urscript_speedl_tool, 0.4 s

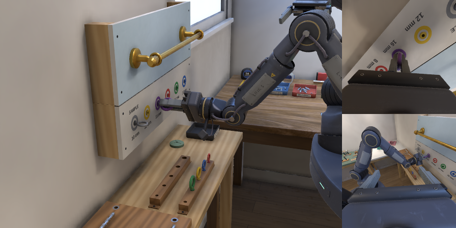R 405 180 1260, -60 35 -72, -76 2 64, 110. L -31 408 1142, -94 0 35, -23 -75 -62, 9. Camera 638, -1 36 93, 100 3 0

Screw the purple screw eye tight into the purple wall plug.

speedl(in_tool([0.000, 0.000, -0.001, 0.00, 0.00, 0.00]), a=5) # right
rq_move(0) # right
speedl(in_tool([0.000, 0.000, 0.001, -0.01, 0.00, 2.09]), a=5) # left
rq_move(254) # left
